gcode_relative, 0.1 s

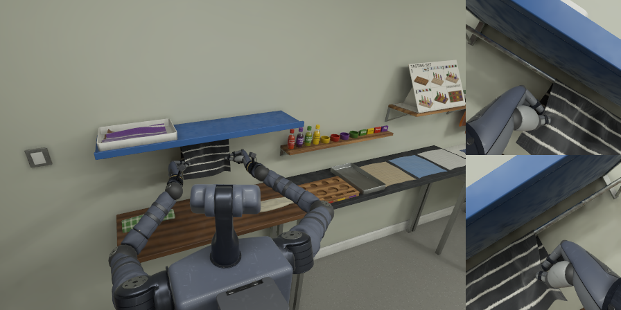R 744 -263 1159, 63 76 -19, 77 -56 31, 0, tips 15 39 125, 16 52 126, 7 45 63, -10 43 56, -22 42 51. L 745 -56 1163, 60 -78 -19, -79 -53 -31, 0, tips 15 -40 126, 16 -53 126, 7 -45 63, -10 -43 56, -22 -42 51. Base. Camera -455 174 1816, 83 -32 -45, -37 -93 -1

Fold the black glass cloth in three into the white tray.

T1 G91 G1 X-0.5 Y0.0 Z0.4
T2 G91 G1 X-0.2 Y0.3 Z0.4
